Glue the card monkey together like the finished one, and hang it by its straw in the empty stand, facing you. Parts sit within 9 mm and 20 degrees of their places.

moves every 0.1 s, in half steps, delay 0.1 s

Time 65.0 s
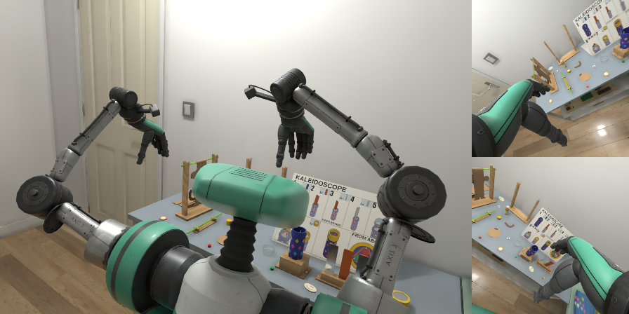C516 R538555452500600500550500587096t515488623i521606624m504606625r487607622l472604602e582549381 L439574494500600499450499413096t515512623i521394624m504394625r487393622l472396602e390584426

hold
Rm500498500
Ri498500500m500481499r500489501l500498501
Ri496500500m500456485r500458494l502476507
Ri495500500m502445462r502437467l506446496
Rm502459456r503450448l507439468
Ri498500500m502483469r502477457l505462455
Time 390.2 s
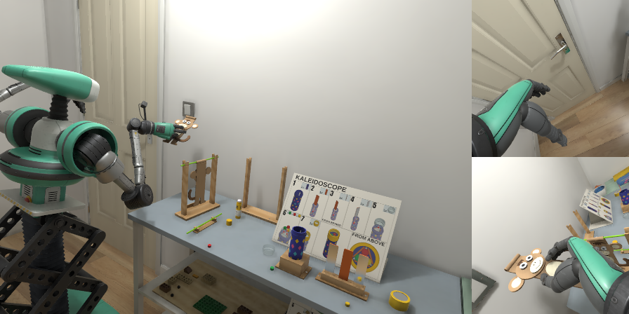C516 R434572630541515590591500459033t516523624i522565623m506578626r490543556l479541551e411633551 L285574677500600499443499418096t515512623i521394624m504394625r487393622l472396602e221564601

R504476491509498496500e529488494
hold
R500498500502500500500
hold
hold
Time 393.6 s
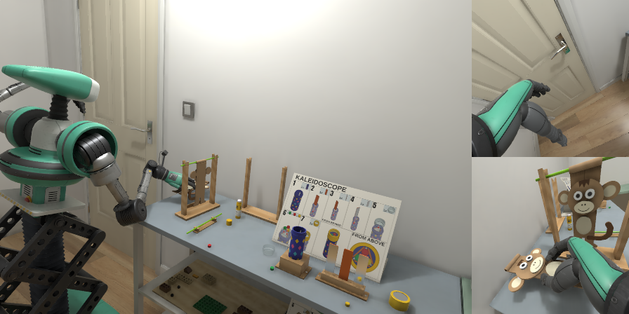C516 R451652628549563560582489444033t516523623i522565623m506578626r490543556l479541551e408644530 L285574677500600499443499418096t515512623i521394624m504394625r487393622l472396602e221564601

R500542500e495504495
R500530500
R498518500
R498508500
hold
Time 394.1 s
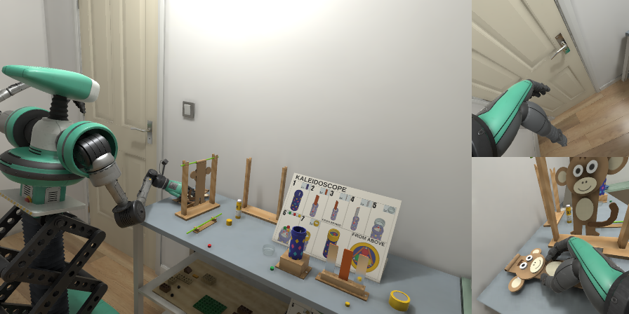C516 R451661628549563560582489444033t516523623i522565623m506578626r490543556l479541551e407644529 L285574677500600499443499418096t515512623i521394624m504394625r487393622l472396602e221564601

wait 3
R500500498
R500504498
R500508500
R500510500
R500508500
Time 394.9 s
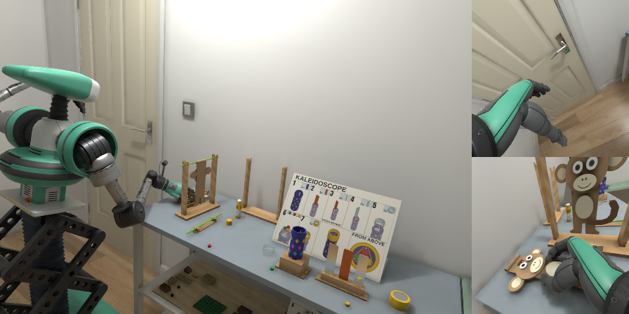C516 R451663628549563560582489444033t516523624i522565623m506578626r490543556l479541551e407645529 L285574677500600499443499418096t515512623i521394624m504394625r487393622l472396602e221564601

R500504500
R500502500
R500502500
R500502500
R500502500
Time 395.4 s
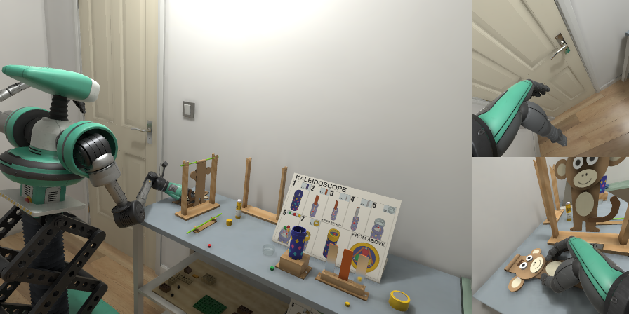C516 R451664628549563560582489444033t516523623i522565623m506578626r490543556l479541551e407645529 L285574677500600499443499418096t515512623i521394624m504394625r487393622l472396602e221564601

hold
R500502498
R500502498
R500504500
R500498500
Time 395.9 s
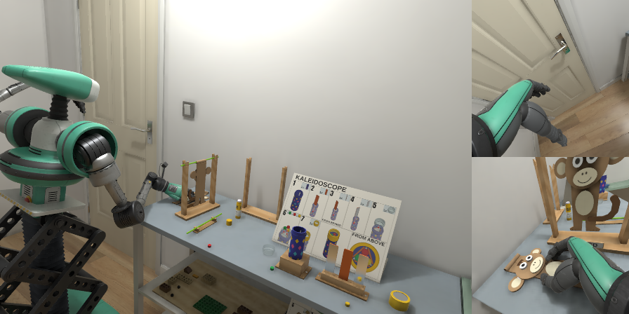C516 R451664628549563560582489444033t516523624i522565623m506578626r490543556l479541551e406645529 L285574677500600499443499418096t515512623i521394624m504394625r487393622l472396602e221564601

hold
hold
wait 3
Rt500513497i500502501m500487496r499500500l500500501
Rt499501500i501511502m500497498r499499502l500500503
Rt499486501i501521502m501508499r500499505l501498507
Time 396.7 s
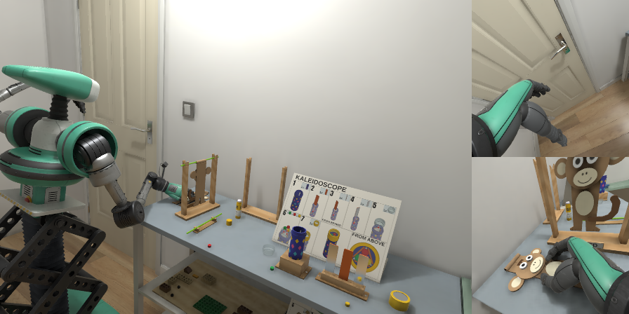C516 R451664628549563560582489444034t516523623i522566624m506578626r490543556l478541551e406645529 L285574677500600499443499418096t515512623i521394624m504394625r487393622l472396602e221564601

Rt499481501i501521501m500511499r500498505l500499505
Rt500482500m500512500l500499503
Rt500491500m500506500r500500502l500500503
Ri500502500m500501500r500500502l500500502
Rr500500502
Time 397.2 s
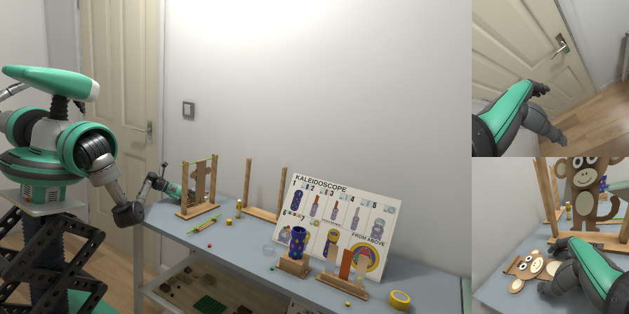C516 R451664628549563560582489444071t515504624i524589625m506590625r490541562l478540558e406645529 L285574677500600499443499418096t515512623i521394624m504394625r487393622l472396602e221564601

Rr500500502l501500501
Rr500500502
Rl501499501
R500498500r500499501
R500494500
R500488500r500499501
R500484500494500503500
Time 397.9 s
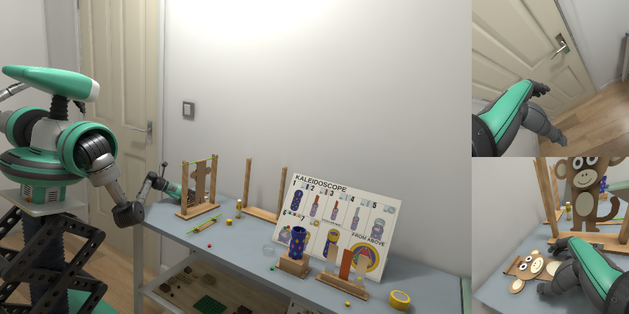C516 R451664628549563560582489444071t515503625i524590625m506590625r490541566l479539560e406645529 L285574677500600499443499418096t515512623i521394624m504394625r487393622l472396602e221564601

R502482502485500509500
R505482503475500519500
R507486505464502527500
R507490507457502533500
R508494509454502537500
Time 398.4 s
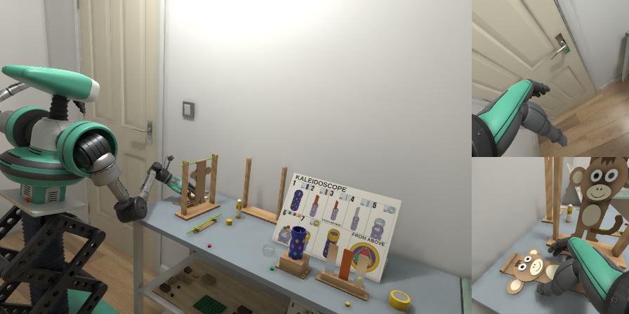C516 R452660628538581544584490446071t515503625i524590625m506590625r490540566l479539560e407643536 L285574677500600499443499418096t515512623i521394624m504394625r487393622l472396602e221564601

R508498509455504539500
R508502509458504538500e514450575
R507504507464504533500
R507504505471504528500
R505504503478504523500
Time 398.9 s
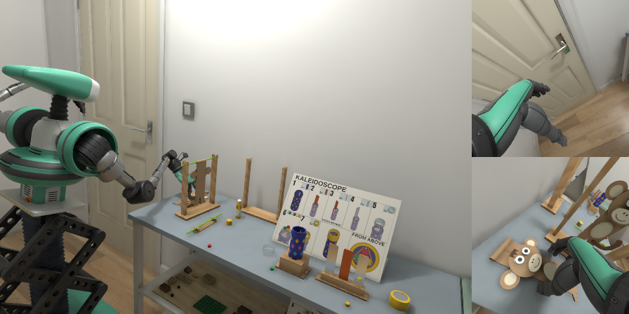C516 R453662629507600507584498446071t515503625i524590625m506590625r490540566l479539560e410629557 L285574677500600499443499418096t515512623i521394624m504394625r487393622l472396602e221564601

R502504502487502515500
R502502500493502507500
hold
hold
R500500500
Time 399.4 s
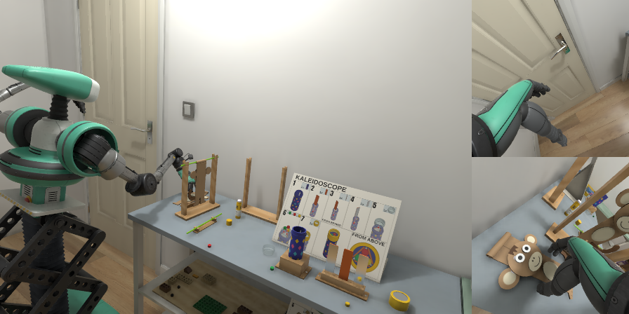C516 R453662629500600500583500445071t515503625i524590625m506590625r490540566l479539560e410626561 L285574677500600499443499418096t515512623i521394624m504394625r487393622l472396602e221564601

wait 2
R502502500500496500500
R504504501500488500500
R504508501500486500500
R504510499
R502508500
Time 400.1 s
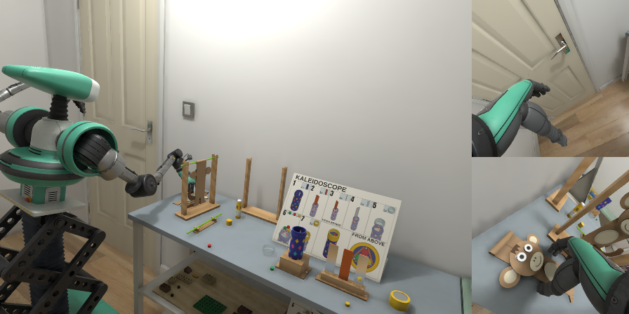C516 R454664629500600500587500451071t515503625i524590625m506590625r490540566l479539560e411627560 L285574677500600499443499418096t515512623i521394624m504394625r487393622l472396602e221564601

R500506500
R500504500
R500504498
R500504498
R500506500
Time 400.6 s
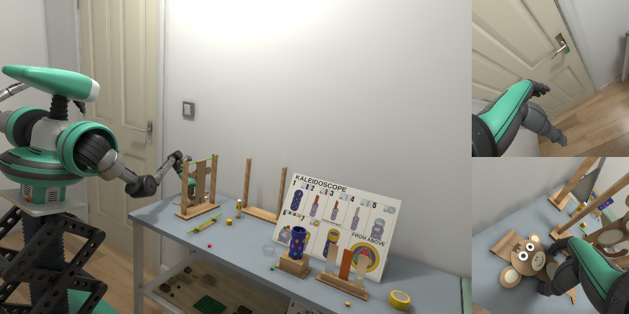C516 R454665629500600500587500451071t515503625i524590625m506590625r490540566l479539560e411627559 L285574677500600499443499418096t515512623i521394624m504394625r487393622l472396602e221564601

hold
R500500500
hold
hold
hold
Rm501501501
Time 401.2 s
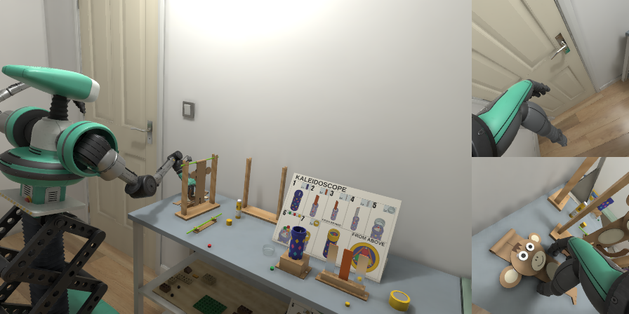C516 R454666629500600500587500451071t515503625i524590625m506589625r490540566l479539560e411627559 L285574677500600499443499418096t515512623i521394624m504394625r487393622l472396602e221564601

hold
R500500500
R500500500500498500500
Rm500501500
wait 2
Rt500504500i500495500m500495500
hold
Rt500504500i500495500
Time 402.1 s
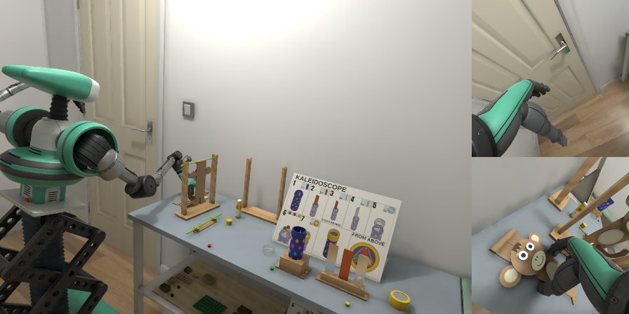C516 R454665629500600500587500451065t515506625i524586625m506587626r490540566l479539560e411627559 L285574677500600499443499418096t515512623i521394624m504394625r487393622l472396602e221564601

Rt500504500i500495500m500495500
Rt500504500i500495500m500495500
Rt500504500i500495500m500495500
Rt500504500i500495500m500495500
Rt500504500i500499500m500495500
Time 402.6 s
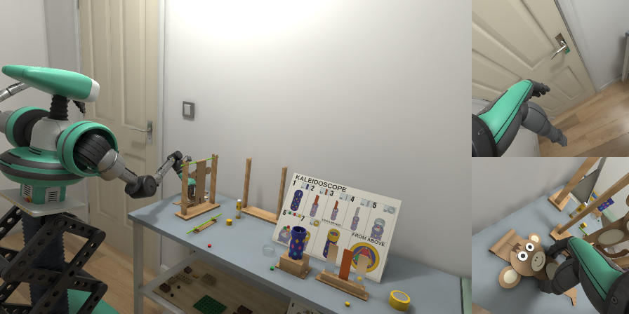C516 R454665629500600500587500451055t515511625i524580626m506581626r490540566l479539560e411627559 L285574677500600499443499418096t515512623i521394624m504394625r487393622l472396602e221564601

Rt500499500i500501500m500494500
Rt500505499i500497499m500498499
R500500500t500508500i500496500m500497499r500500498l500501498
Ri500495500r500500497l500500498
Rt500508500m500496500l500500498
Rt500507499i500495499m500495499r500501498l500500498
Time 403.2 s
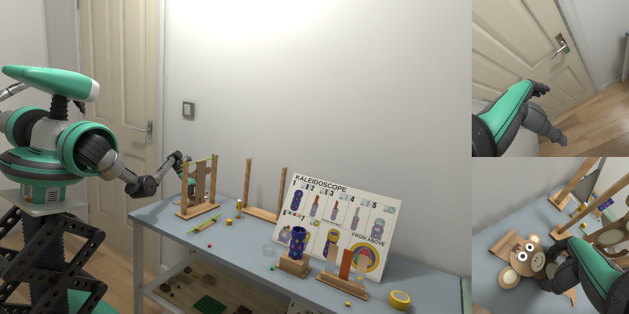C516 R454665629500600500587500451047t515515625i524577625m506578625r490540564l479539558e411627559 L285574677500600499443499418096t515512623i521394624m504394625r487393622l472396602e221564601

Rt501508499i500494499m500494499r500501498
Rt501508499m500494499r500501498l500501498
Rt501510499i499495500m500493499
Rt501511499i499494500r500500498l501501498
Rt501513498i499494499m500492498
Rt501514498i499494499r500501498
hold
Rt501516497i499493499m499491498l500500499
hold
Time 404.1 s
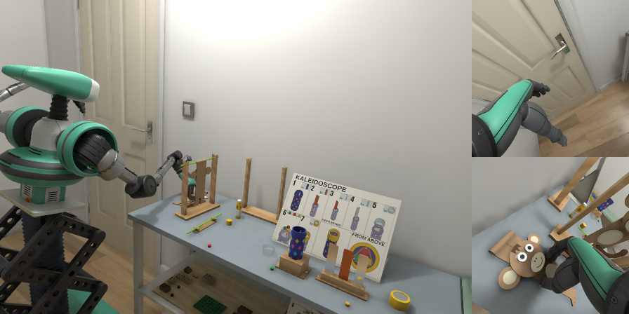C516 R454665629500600500587500451040t515518624i523573625m506575625r490542559l479541553e411627559 L285574677500600499443499418096t515512623i521394624m504394625r487393622l472396602e221564601

Rt501518496i500492498m499490497r500500499l500500499
hold
Rt502519496i500491498m500490497r500501498l500501499
Rt502520495m500489497l500501499
R500502500500500500500t502521495i499490498l500501499
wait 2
R500500500t502522495r499500499l500500499
R500496500
R500494500
R500490500
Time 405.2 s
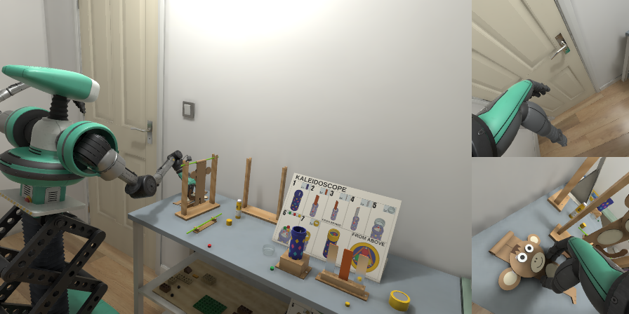C516 R454665629500600500587500451039t514519624i523572625m506575625r490543556l478542551e411627559 L285574677500600499443499418096t515512623i521394624m504394625r487393622l472396602e221564601

R500486500
R500484500
R500480498
R500474498
R500468500
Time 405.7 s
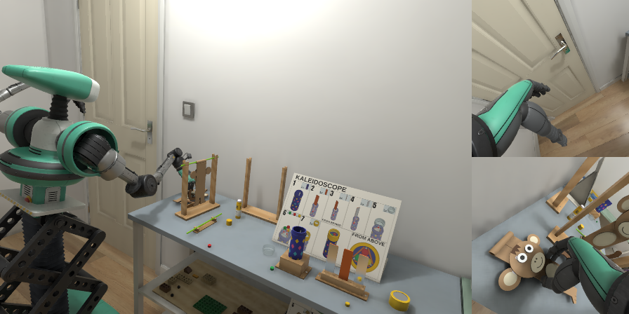C516 R454661629500600500587500451039t514519624i523572625m506575625r489543556l478542551e411627560 L285574677500600499443499418096t515512623i521394624m504394625r487393622l472396602e221564601

R500466500
R500476500
hold
hold
hold
hold
